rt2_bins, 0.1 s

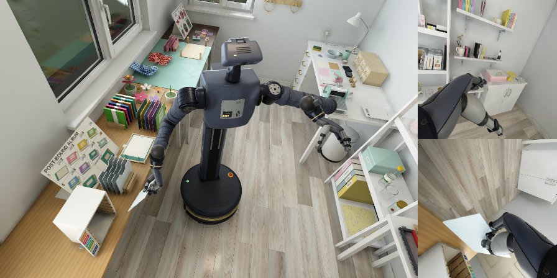R 339 -484 162, 43 -77 -48, 49 64 -59, 0, tips 15 40 124, 24 54 125, 7 54 125, -10 43 56, -22 42 50. L 493 330 550, 78 -23 -58, -41 -89 -20, 96, tips 15 12 123, 21 -106 124, 4 -106 125, -13 -107 122, -28 -104 102. Base. Camera 996 -380 1263, -65 20 -74, 21 97 8

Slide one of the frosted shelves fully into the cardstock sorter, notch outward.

0 139 131 124 115 133 127 255 128 128 128 128 128 128 128 128 128 128 128 128 128 128 128 128 128 128 128 128 128 0 128 128 128 128 128 128 128 128 128 128 128 128 128 128 128 128 128 128
